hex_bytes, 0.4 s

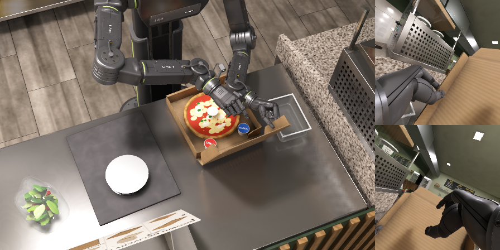R 206 1464 950, 58 71 -40, 37 -66 -65, 31, tips 13 9 105, 13 69 106, 5 37 62, -8 33 56, -18 32 50. L 334 1578 979, 28 24 -93, -92 34 -18, 0, tips 15 -33 104, 14 -43 106, 5 -38 52, -9 -36 47, -18 -35 43. Base. Camera 1736, 2 85 53, 100 -2 0

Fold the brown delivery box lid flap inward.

8C3BEA8B39A188E92396E800800800800800800800800800800800800800800800800800800800800800FFA800800800800800800800800800800800800800800800800800800
